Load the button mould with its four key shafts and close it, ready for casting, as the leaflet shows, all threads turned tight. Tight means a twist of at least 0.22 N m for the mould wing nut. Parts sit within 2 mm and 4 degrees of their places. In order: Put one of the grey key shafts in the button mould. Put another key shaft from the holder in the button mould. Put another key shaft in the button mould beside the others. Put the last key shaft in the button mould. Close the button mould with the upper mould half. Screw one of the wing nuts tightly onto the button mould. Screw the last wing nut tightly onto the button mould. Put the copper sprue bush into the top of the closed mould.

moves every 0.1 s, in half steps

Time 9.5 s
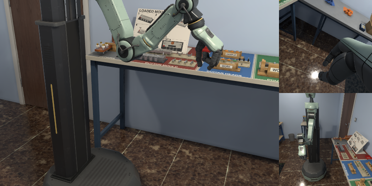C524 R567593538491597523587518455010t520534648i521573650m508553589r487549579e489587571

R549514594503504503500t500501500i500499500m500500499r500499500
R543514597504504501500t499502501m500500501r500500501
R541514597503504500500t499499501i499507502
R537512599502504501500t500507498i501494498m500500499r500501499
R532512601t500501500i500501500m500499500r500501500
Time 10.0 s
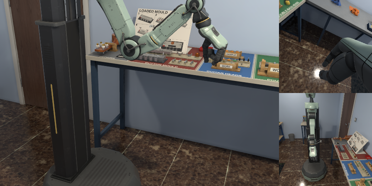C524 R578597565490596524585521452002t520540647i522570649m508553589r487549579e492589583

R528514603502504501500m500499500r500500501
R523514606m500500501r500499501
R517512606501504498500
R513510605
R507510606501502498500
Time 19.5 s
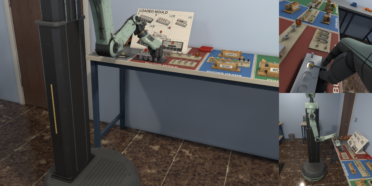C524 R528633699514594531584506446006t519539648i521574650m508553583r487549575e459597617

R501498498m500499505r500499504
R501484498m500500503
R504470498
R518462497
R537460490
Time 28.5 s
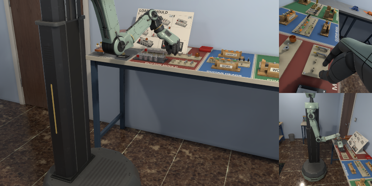C524 R554624691513594532584507447006t519538649i521574650m508552589r487548579e467595621

R586500470m500500501
R574502474
R559508480
R541514485
R522518493
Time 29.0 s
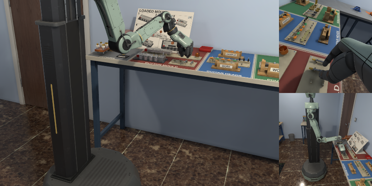C524 R571626685512594532585507447006t519538649i521574650m508552589r487548580e475593623

R508518496
R501512498
hold
hold
R499516502
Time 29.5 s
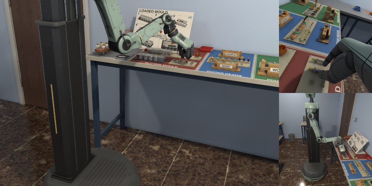C524 R571628685513594532584506447006t519538649i521574650m508552589r487548580e475593622

R499532502
R497532500498500499500
R497522500
R499512502
hold
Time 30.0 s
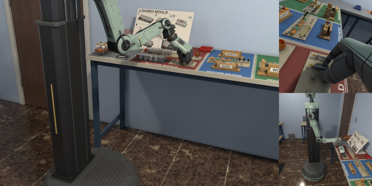C524 R571635685513594531584506447006t519538649i521574650m508552589r487548580e474594622

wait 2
Rt500505500i500496500
Rt500507500i500495500
Ri501494500
Rt500506500i500498500
Rt500506499i500499499
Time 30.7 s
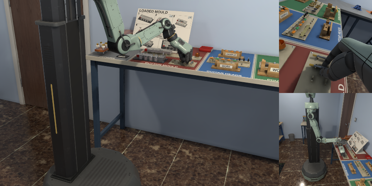C524 R571635685513594531584506447000t519545649i521570651m508552589r487548580e474594622

Rt500503499i500497499
Rt501505498i502491498m500500499r500500499
Rt501509496i502486496m500500496r500500496
Rt502512496i503484495
Rm500500496r500500496
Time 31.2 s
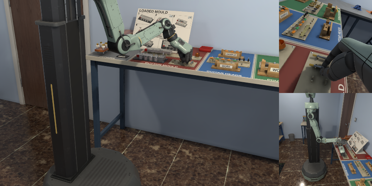C524 R571635685513594531584506447000t519546648i522569651m508552586r487548576e474594622

R497490500t501512496i502486495m500500496r500500497
R497476500m500500496r500500497
R490462502m500500496r500501497
R477454509
R453462518t502513496m500500496r500501497
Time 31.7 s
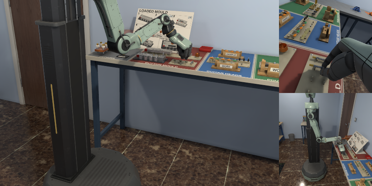C524 R568627686513594531584506447000t519546649i522568650m508552581r487549572e474594622

R426482526
R408496532m500500497r500501497
R402502535m500501498
R402504535
R402502535m500501498r500501499
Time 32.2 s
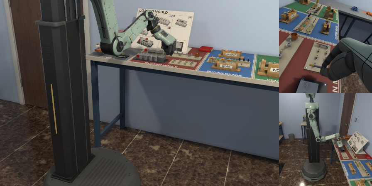C524 R544625695514594531584505446000t519546649i522568650m508553577r487550568e464596620

R402502535
R405502535
R410504531
R420504529
R435508524
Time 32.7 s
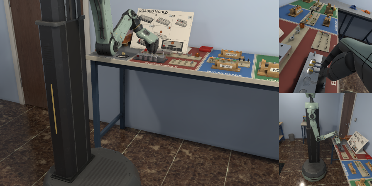C524 R519625704514594531584505446000t519546649i522568650m508554575r487551568e458596621

R450516518
R468522513
R486524504
R497518500
hold
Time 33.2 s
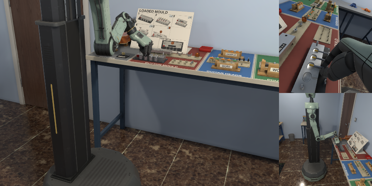C524 R512630706514594531584505447000t519546649i522568650m508554575r487551568e456596620

hold
hold
R501504498
R501510498
R503512500
